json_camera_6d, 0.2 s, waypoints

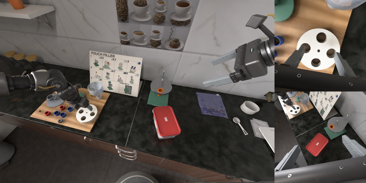R 255 -66 382, -50 21 84, 54 -69 49, 110. L -343 107 740, 4 52 85, 97 18 -16, 76. Base. Camera 709, 0 -66 -75
{"right": {"position": [0.255, -0.066, 0.382], "rotation": [-0.682, -0.693, -0.234, 0.536, -0.691, 0.486], "gripper": 0.110}, "left": {"position": [-0.343, 0.107, 0.740], "rotation": [0.236, -0.835, 0.497, 0.971, 0.180, -0.159], "gripper": 0.076}, "base": [0.000, 0.000, 0.000]}

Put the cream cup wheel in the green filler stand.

{"right": {"position": [0.255, -0.066, 0.382], "rotation": [-0.682, -0.693, -0.234, 0.536, -0.691, 0.485], "gripper": 0.110}, "left": {"position": [-0.346, 0.144, 0.772], "rotation": [0.235, -0.836, 0.496, 0.971, 0.179, -0.159], "gripper": 0.076}, "base": [0.000, 0.000, -0.001]}
